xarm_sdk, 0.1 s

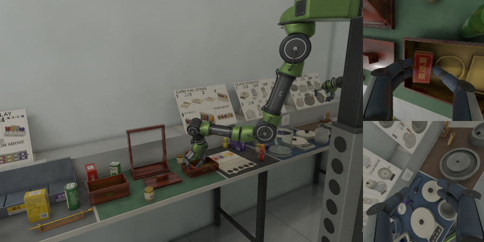R 609 -339 311, 70 -12 -71, -49 -79 -35, 54, tips 0 -36 145, 12 35 146, -12 35 146. L 318 624 42, 2 35 -94, 28 -90 -33, 37, tips 0 27 145, 12 -28 147, -12 -27 146. Base. Camera -921 849 664, 95 -13 -27, -15 -99 -4
right.set_servo_cartesian([609.1, -338.9, 310.9, -153.4, -37.8, -48.9])
right.set_gripper_position(367)
right.move_thumb(0.0, -36.3, 145.3)
right.move_index(11.5, 35.2, 146.4)
right.move_middle(-11.5, 35.2, 146.4)
left.set_servo_cartesian([318.4, 623.5, 42.5, -160.6, -6.7, 15.1])
left.set_gripper_position(251)
left.move_thumb(0.0, 27.0, 145.3)
left.move_index(11.5, -28.0, 146.6)
left.move_middle(-11.5, -26.8, 146.2)
base.move(0.0, 0.0, 0.0)

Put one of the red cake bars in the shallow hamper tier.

right.set_servo_cartesian([609.1, -338.5, 311.0, -153.5, -37.8, -48.9])
right.set_gripper_position(370)
right.move_thumb(0.0, -37.0, 145.4)
right.move_index(11.5, 35.5, 146.2)
right.move_middle(-11.5, 35.5, 146.2)
left.set_servo_cartesian([318.5, 624.6, 48.7, -160.6, -6.7, 15.1])
left.set_gripper_position(257)
left.move_thumb(0.0, 27.0, 145.2)
left.move_index(11.5, -26.8, 146.5)
left.move_middle(-11.5, -29.1, 146.4)
base.move(0.0, -0.1, 0.0)
